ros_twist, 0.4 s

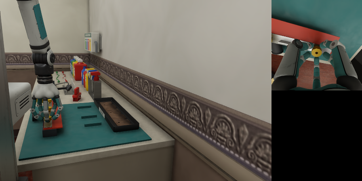R 409 -90 78, -1 0 -100, -89 45 1, 41, tips 0 -28 146, 27 -9 146, 17 23 146, -17 23 147, -27 -9 147. Camera -502 -309 411, 96 -17 -23, -17 -99 3

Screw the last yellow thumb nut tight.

twist: {linear: {x: 0.000, y: 0.001, z: -0.006}, angular: {x: 0.00, y: -0.01, z: 0.01}}
gripper: {position: 0.027}
thumb: {thumb_x: 0.000, thumb_y: 0.015, thumb_z: 0.003}
index: {index_x: -0.012, index_y: 0.003, index_z: 0.000}
middle: {middle_x: -0.007, middle_y: -0.012, middle_z: 0.000}
ring: {ring_x: 0.008, ring_y: -0.012, ring_z: 0.000}
little: {little_x: 0.016, little_y: 0.006, little_z: 0.000}
